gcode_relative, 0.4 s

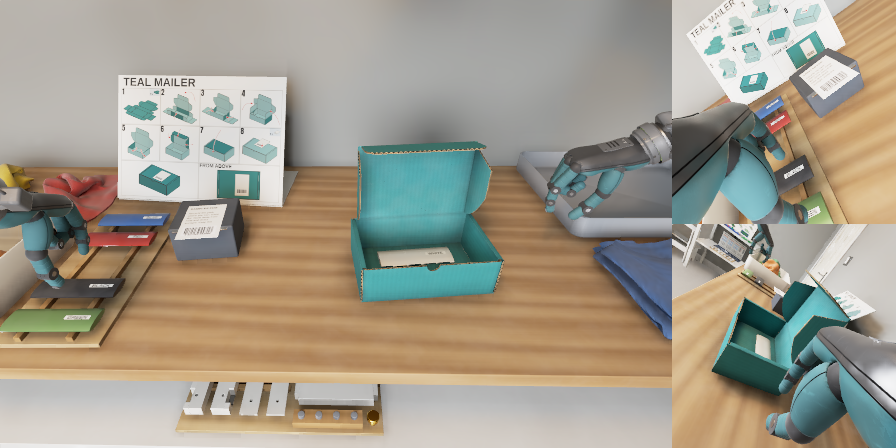R -136 -254 126, 14 21 -97, 55 79 26, 14, tips 15 27 124, 15 67 125, 7 43 74, -10 40 66. L 52 500 133, 0 0 -100, -93 37 0, 36, tips 15 -11 124, 15 -82 126, 6 -44 74, -10 -40 66. Base. Camera -486 324 471, 76 -33 -55, -41 -91 -1

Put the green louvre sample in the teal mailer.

T1 G91 G1 X0.0 Y0.0 Z0.0 A0.0 B0.0 C0.0 S13.9
T2 G91 G1 X18.2 Y51.7 Z-53.2 A0.4 B-0.1 C-2.2 S36.2
